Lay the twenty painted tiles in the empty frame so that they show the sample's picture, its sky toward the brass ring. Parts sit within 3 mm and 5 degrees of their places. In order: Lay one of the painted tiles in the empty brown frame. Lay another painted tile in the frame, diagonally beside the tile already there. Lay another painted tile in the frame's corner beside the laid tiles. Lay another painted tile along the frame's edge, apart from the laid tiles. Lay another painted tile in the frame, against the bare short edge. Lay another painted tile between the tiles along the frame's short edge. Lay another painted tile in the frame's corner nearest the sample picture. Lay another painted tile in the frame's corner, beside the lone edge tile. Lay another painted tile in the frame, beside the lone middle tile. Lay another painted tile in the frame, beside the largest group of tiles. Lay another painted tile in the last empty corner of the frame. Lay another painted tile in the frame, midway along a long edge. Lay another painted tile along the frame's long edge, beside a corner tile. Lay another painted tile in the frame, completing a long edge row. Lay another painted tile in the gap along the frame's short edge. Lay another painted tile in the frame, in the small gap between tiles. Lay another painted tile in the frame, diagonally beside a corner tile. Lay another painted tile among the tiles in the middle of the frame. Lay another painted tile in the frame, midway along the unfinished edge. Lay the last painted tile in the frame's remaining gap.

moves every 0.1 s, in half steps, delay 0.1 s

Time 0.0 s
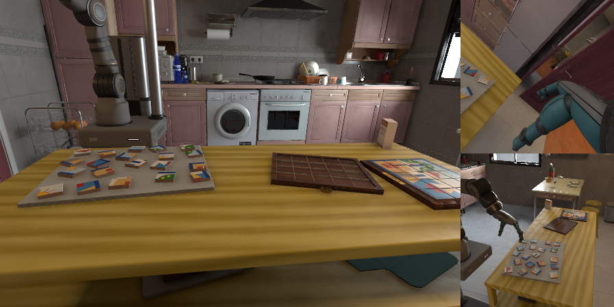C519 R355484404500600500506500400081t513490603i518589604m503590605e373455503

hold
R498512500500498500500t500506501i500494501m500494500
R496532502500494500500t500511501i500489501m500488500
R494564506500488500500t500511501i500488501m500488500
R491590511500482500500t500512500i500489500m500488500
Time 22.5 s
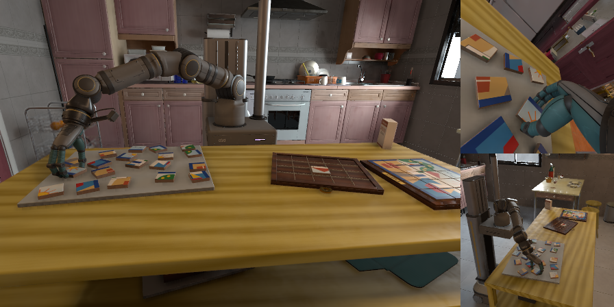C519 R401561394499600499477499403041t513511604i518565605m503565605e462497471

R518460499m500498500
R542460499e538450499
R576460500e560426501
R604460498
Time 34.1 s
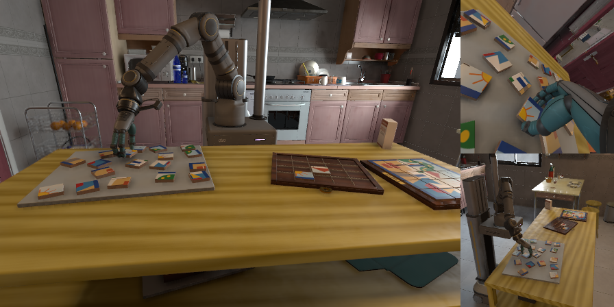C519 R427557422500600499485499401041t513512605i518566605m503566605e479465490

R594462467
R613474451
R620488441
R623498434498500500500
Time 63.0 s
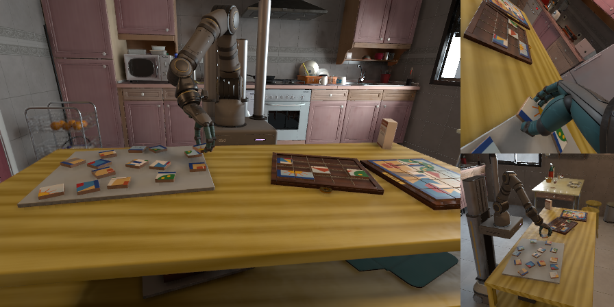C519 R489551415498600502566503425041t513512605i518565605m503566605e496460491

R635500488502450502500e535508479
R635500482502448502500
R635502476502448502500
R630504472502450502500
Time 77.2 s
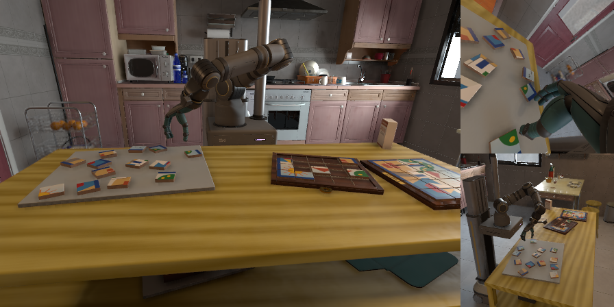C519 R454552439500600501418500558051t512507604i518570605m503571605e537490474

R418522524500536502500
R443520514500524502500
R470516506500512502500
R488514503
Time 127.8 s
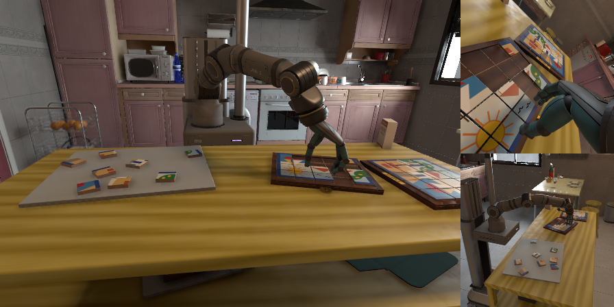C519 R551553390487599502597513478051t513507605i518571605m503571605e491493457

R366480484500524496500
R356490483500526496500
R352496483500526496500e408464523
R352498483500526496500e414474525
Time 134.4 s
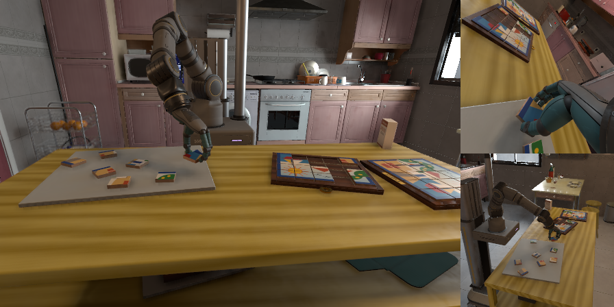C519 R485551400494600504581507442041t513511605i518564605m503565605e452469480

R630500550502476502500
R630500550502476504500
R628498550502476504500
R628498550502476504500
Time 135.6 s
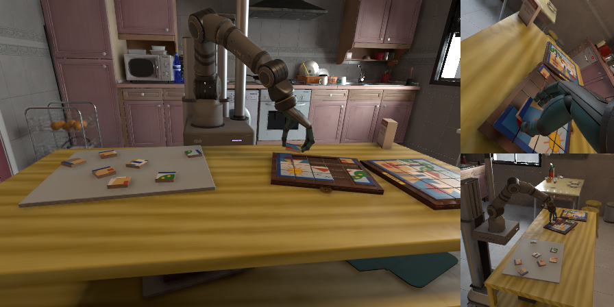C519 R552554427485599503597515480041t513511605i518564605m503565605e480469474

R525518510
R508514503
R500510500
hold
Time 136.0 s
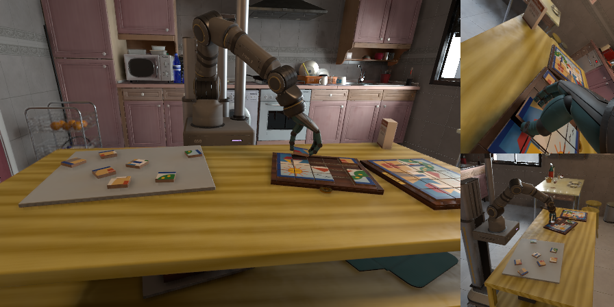C519 R556557428485599503597515482041t513511605i518564605m503565605e482470472

hold
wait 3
R496498500
R496498498
R496498498
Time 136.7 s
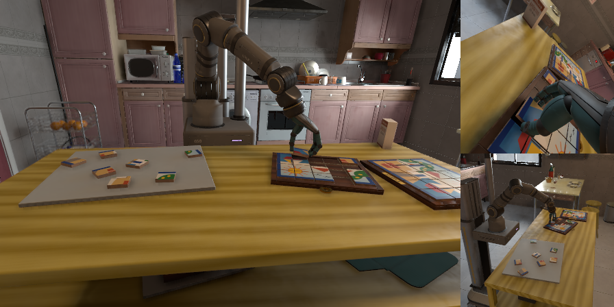C519 R555557428485599502597515482041t513511605i518564605m503565605e482470472

hold
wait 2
R500504500
R500510502
R500514502500498500500
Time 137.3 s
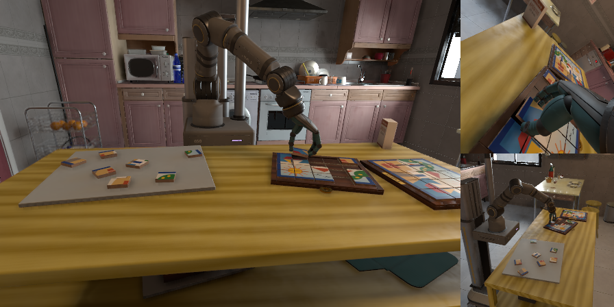C519 R555558428485599502597515482041t513511605i518564605m503565605e482471472

R500514500
hold
hold
hold
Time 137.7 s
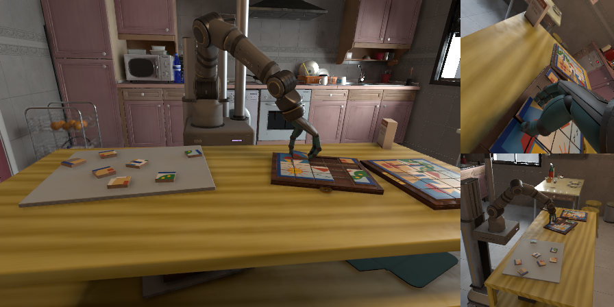C519 R555560428485599502597515483041t513511605i518564605m503565605e483471471

R498500500498500498500t501504500i499498500
R498502500t500501500i500499500m500499500
Rt500499500i500501500m500501500
R498500498t500499500m500502500
R498498498t500498500i500502500m500503500
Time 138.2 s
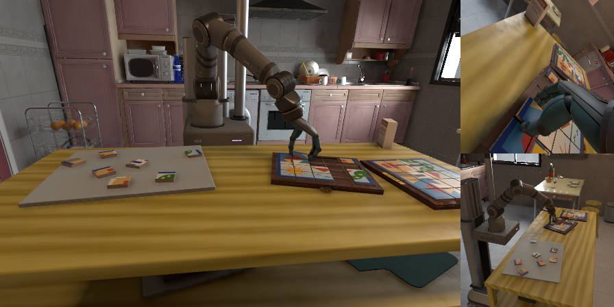C519 R555560428486599501598514483043t513510605i518565605m503565605e482471471

R498492498t500497500i500503500m500503500
R498480500i500505500m500504500
R496468500
R478466502500496498500
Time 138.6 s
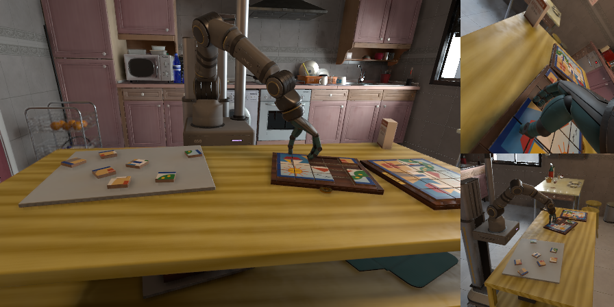C519 R555557428486599501598514483050t513507605i518570605m503570605e482470472

R454468504500492496500
R418470506500484496500t500501500
R390472506500476494500
R368480506502472494500
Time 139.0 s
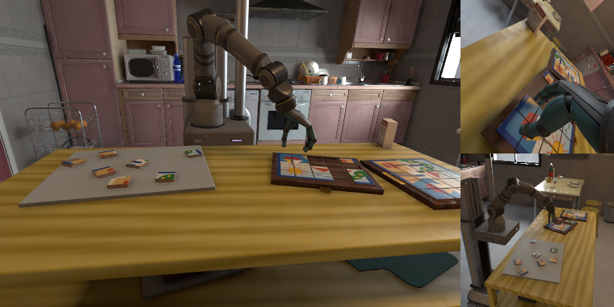C519 R546552428488599500599512489050t513508605i518570605m503570605e472467476

R358490505501470492500
R354498503502468494500
R354500503502468494500
R352500507504468494500
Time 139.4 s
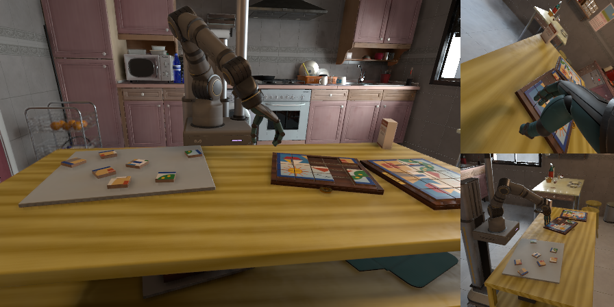C519 R520551429493600498599508508050t513508605i518570605m503570605e455467482

R353500513503468492500
R353500517503468492500
R355504517504468494500
R367512516504472496500
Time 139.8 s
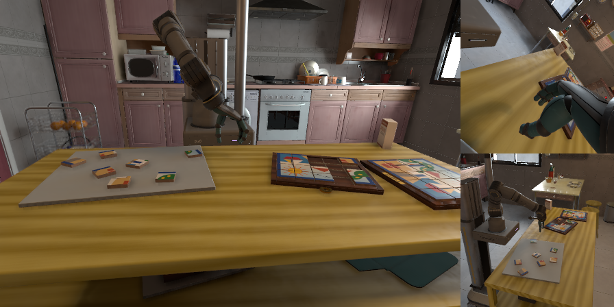C519 R494551431498600498596502528050t513508605i518570605m503570605e443470488

R384520511504474496500
R414524507504480498500
R442522502504486498500
R470518502
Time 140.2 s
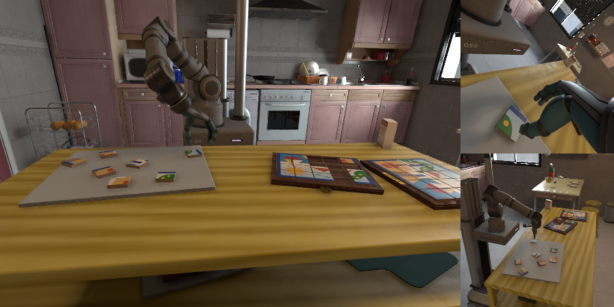C519 R475554433501600500591499542050t513508605i518570605m503570605e436475488

R486516501
R496510500500500502500
hold
hold
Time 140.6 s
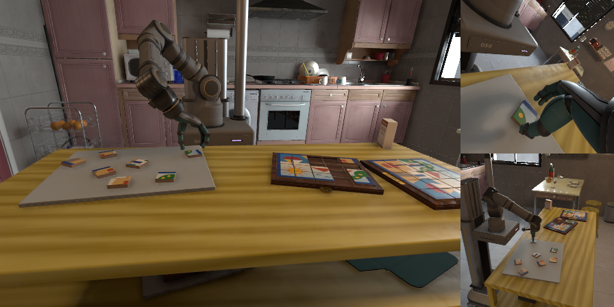C519 R472557433501600501590499543050t513508605i518570605m503570605e436476487

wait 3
R502500500
hold
hold
R500500498
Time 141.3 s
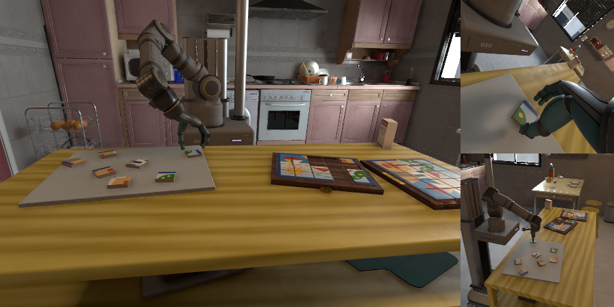C519 R472557433501600501590499543050t513508605i518570605m503570605e436476487

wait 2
R502514500
R502526500
R502530500
R500520498
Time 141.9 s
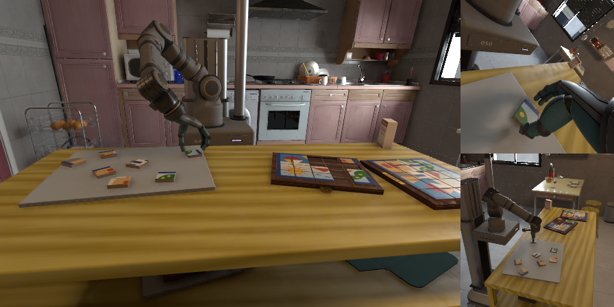C519 R472560433501600501590499543050t513508605i518570605m503570605e435477486

R500510500
hold
Rt500499500
hold
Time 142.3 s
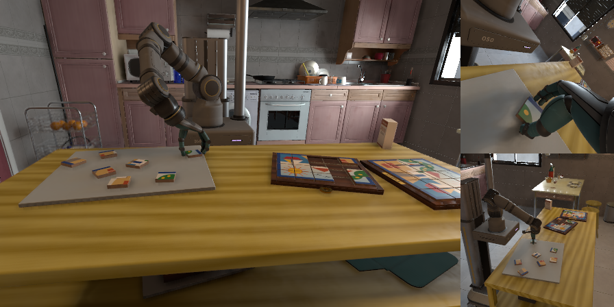C519 R472562433501600501590499543050t513508605i518570605m503570605e435478486

hold
R500502498t500505500i500495500m500495500
Rt500510500
R500504498i500495500m500495500
Rt500504500i500495500m500495500
Rt500499500i499500500m500499500
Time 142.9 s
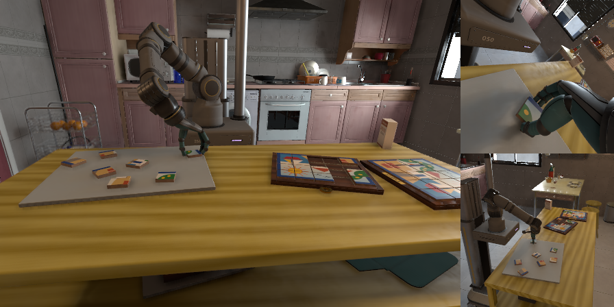C519 R472561433501600500590499543042t513511605i518566605m503566605e435478486

R500502500t500504500i500498500
R500488500
R502472498500502498500i500497500m500499500e499494512
R513464483500510498500t500505499m500497499
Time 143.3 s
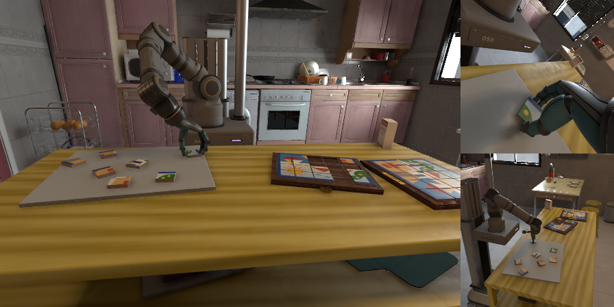C519 R472561433501600501590499543041t513512605i518566605m503566606e435477486

R527464464500522500500t500505499
R549462438500536500500i500496499
R570460420500550500500
R591470411500562498500
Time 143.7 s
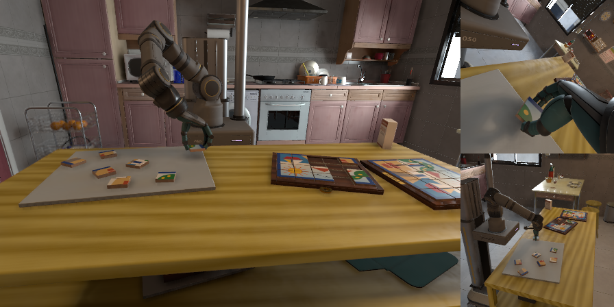C519 R478554426501600500596499529041t513511605i518565605m503565605e438476484

R607486409500570498500
R620496415500572498500
R624500420498574498500
R631500430498574498500
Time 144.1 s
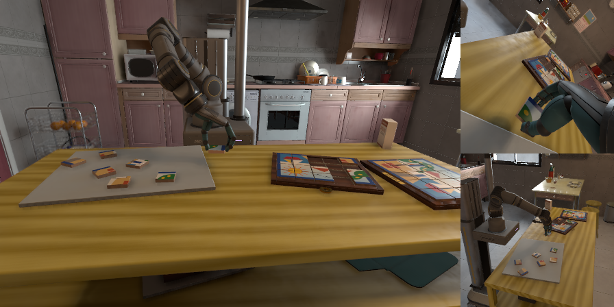C519 R498551410502600501599499486041t513511605i518565605m503565605e448474477

R634500440498576498500
R635500454498576498500
R632500468496576498500
R617500485496572498500
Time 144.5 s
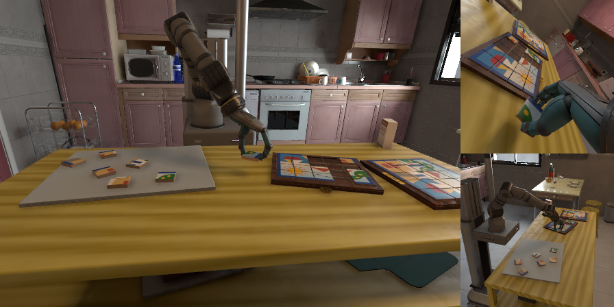C519 R522551400502600500582498443041t513511605i518565605m503565605e468469474

R604498496496566498500
R590496499496564498500e635486540
R586494497496564500500e631500540
R586496491496566500500
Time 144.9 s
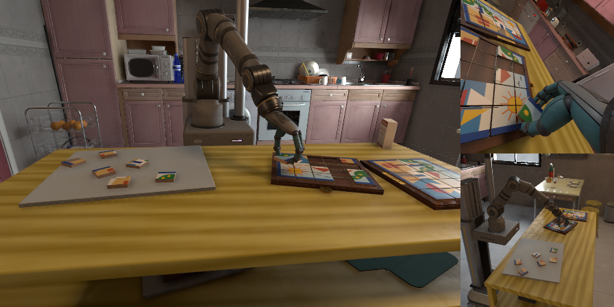C519 R541552399502600498551497414041t513511605i518565605m503565605e492466480

R592496477496570500500
R602500464496572500500
R601510456494568502500
R591522459494560502500
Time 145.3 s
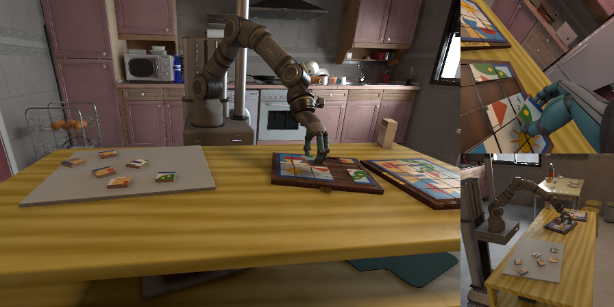C519 R559552394501600497511496401041t513511605i518565605m503565605e516478482

R570528471496546502500
R547526480498530500500
R523520490498516500500
R508516495
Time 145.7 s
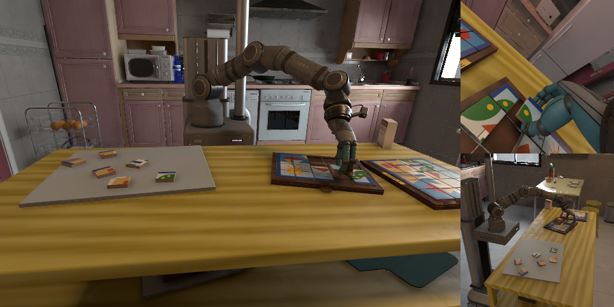C519 R571556389499600495484495401041t513511605i518565605m503565605e525495478

hold
hold
hold
hold
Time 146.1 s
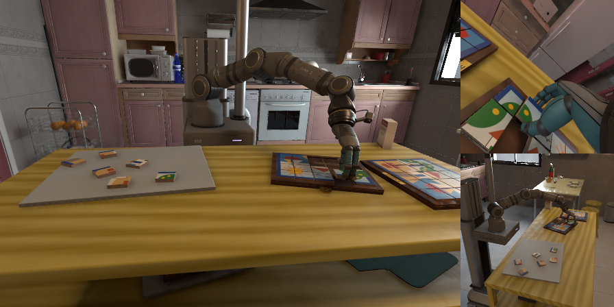C519 R572558389499600494482494402041t513511605i518565605m503565605e525496477

hold
hold
R496498500
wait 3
R498504498
R498510498500500498500
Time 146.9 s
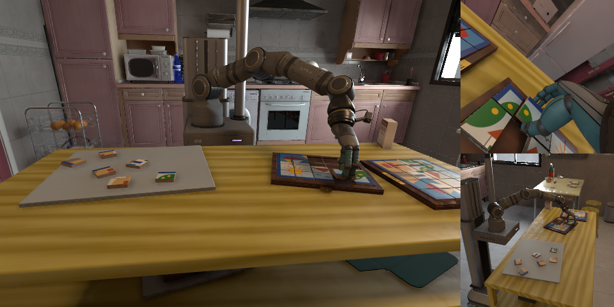C519 R571558389499600494482494402041t513511605i518565605m503565605e525496478

R498514498
R498512500
R498506500
R498502500
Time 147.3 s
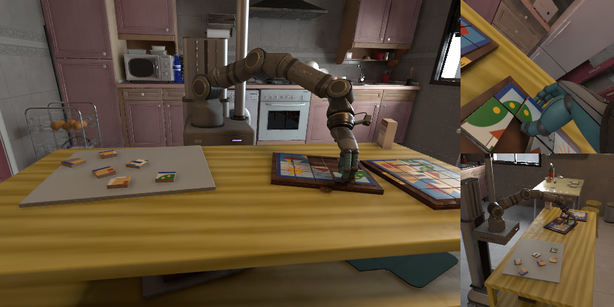C519 R571560389499600494482494402041t513511605i518565605m503565605e525497477

hold
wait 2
R498500500t500503500i500499500m500499500
R498502500500502502500t499500500i500499500m500499500
Rt500499500i500501500m500501500
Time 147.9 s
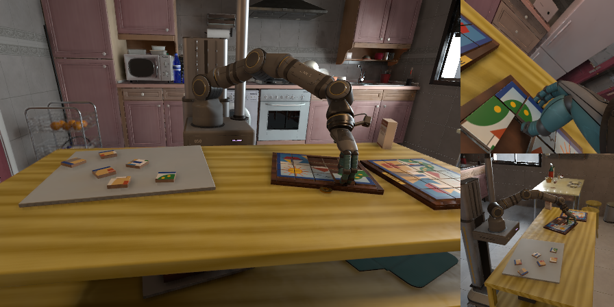C519 R571561389499600494482494402042t512510605i518565605m503565605e525497477

Rt500498500i500502500m500502500
R498496500t500498500i500503500m500503500
R498492500t500497500i500503500m500503500
R498480500t500498500i500504500m500504500
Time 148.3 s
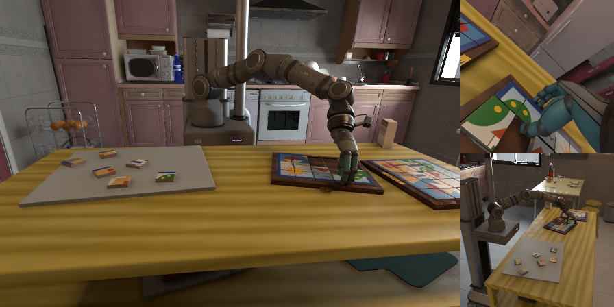C519 R571560389498600494481494402047t512508605i518568605m503568605e526497477

R494470500
R478464506500508500500
R455464512500518500500
R421466520500532500500
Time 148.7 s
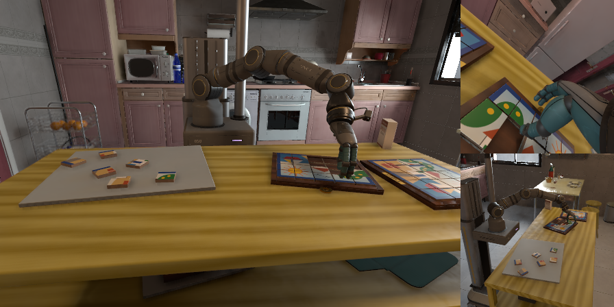C519 R568555390498600494477494403050t512508605i518570605m503570605e525493479

R392468524500544500500
R370478532502552500500
R358488535502558500500
R352496535502560500500
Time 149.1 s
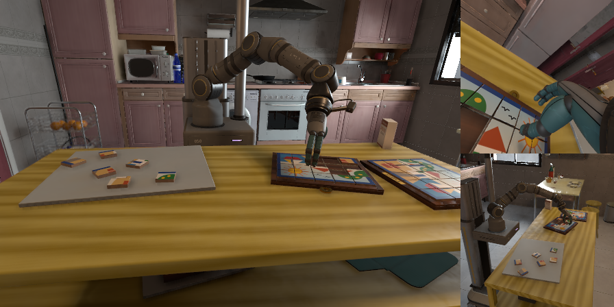C519 R543551396497600495445495417050t512508605i518570605m503571605e521481486

R352498535502560500500
R350500536502560500500
R350500536502560500500
R350500536502562500500
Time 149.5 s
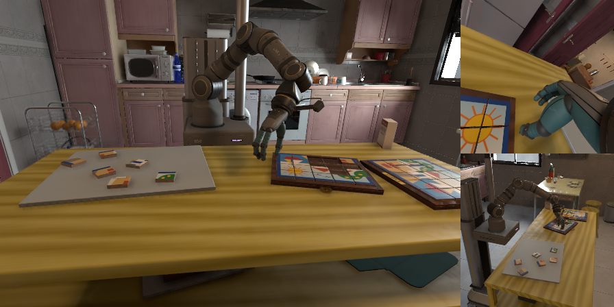C519 R520551401497600497421496439050t512508605i518570605m503571605e516474489

R350500536500562500500
R352500535500562500500
R352500535500560500500
R352498535502560500500
